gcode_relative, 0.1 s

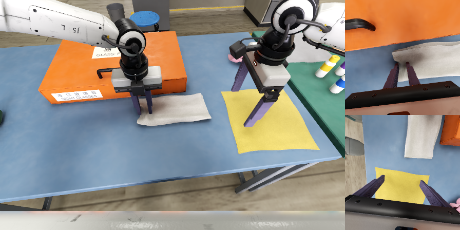R 451 -213 78, 0 0 -100, 100 5 0, 126. L 477 96 14, 0 1 -100, 12 -99 -1, 26. Base. Head 0 55. Camera 141 0 461, 57 0 -82, 0 -100 0

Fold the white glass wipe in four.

T2 G91 G1 X0.0 Y0.0 Z0.0 A-0.2 B-0.2 C0.0 S19.3
